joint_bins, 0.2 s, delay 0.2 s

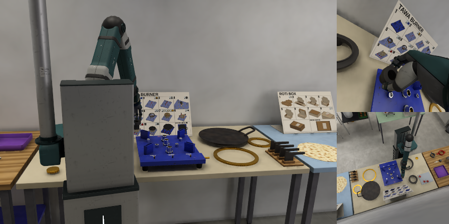R joints 32 25 130 -12 0, 470 -242 969, 0 1 -100, 84 -54 0, 48, tips 15 13 125, 24 75 125, 7 76 125. Torso joints 708. Base. Camera -1115 62 1464, 92 -29 -26, -29 -96 3

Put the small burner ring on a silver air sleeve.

149 129 126 130 128 88 128 128 128 128 128 128 128 128 128 128 128 128 128
